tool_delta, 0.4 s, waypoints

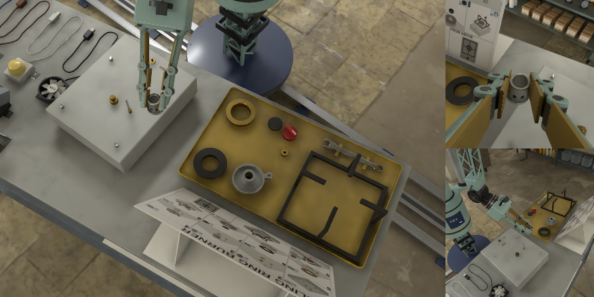R -145 867 541, -14 62 -78, -98 0 18, 30. Camera 1833, 2 90 43, 100 -2 0

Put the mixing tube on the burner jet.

R502610463499500501470
